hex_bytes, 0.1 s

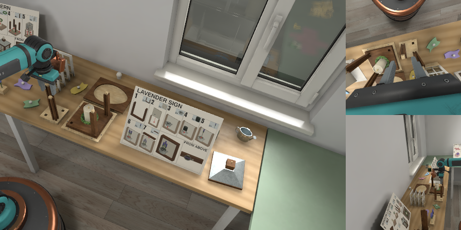R -404 973 897, 0 100 0, -94 0 34, 42. Base. Camera 1953, 12 76 64, 99 -15 0

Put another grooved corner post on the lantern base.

7FF7FF8838008008009DC800800800
